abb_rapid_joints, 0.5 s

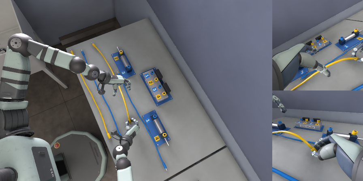R joints 97 27 57 110 8 36 -8, 516 45 39, 6 73 -68, 100 -8 0, 8, tips 13 29 104, 20 50 105, 6 50 106, -9 36 46. L joints 128 57 52 114 38 5 -22, 534 191 143, 2 -44 -90, -100 -5 0, 74, tips 12 4 104, 20 -81 107, 5 -85 105, -8 -34 56. Torso joints 658. Base. Camera 447 -77 1009, 17 26 -95, 91 -42 5
T_ROB_R: MoveAbsJ [96.9,27.4,57.4,110.2,8.3,35.8,-8.4], vmax, fine, tool0;
T_ROB_R: g_MoveTo 8.0;
T_ROB_R: Set_thumb [12.9,29.2,104.3];
T_ROB_R: Set_index [19.6,49.8,105.1];
T_ROB_R: Set_middle [5.7,49.7,105.6];
T_ROB_R: Set_ring [-8.9,35.8,46.5];
T_ROB_L: MoveAbsJ [128.2,56.6,52.3,113.9,38.3,4.6,-22.0], vmax, fine, tool0;
T_ROB_L: g_MoveTo 74.2;
T_ROB_L: Set_thumb [12.5,3.6,104.1];
T_ROB_L: Set_index [19.6,-81.2,106.7];
T_ROB_L: Set_middle [5.4,-85.3,105.3];
T_ROB_L: Set_ring [-8.2,-33.7,55.6];
Set_torso [657.7];
Set_base [0.0,0.0,0.0];

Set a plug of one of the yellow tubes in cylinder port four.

T_ROB_R: MoveAbsJ [101.1,39.9,62.2,118.1,1.3,29.8,-6.9], vmax, fine, tool0;
T_ROB_R: g_MoveTo 0.0;
T_ROB_R: Set_thumb [14.8,48.5,96.2];
T_ROB_R: Set_index [18.0,39.5,101.2];
T_ROB_R: Set_middle [4.5,39.7,100.4];
T_ROB_R: Set_ring [-9.0,35.8,46.4];
T_ROB_L: MoveAbsJ [132.3,63.9,52.2,110.0,41.6,-3.8,-30.3], vmax, fine, tool0;
T_ROB_L: g_MoveTo 46.9;
T_ROB_L: Set_thumb [12.7,-9.8,104.5];
T_ROB_L: Set_index [19.5,-69.1,105.0];
T_ROB_L: Set_middle [5.4,-64.0,105.3];
T_ROB_L: Set_ring [-8.2,-33.7,55.0];
Set_torso [655.8];
Set_base [0.0,0.2,0.0];
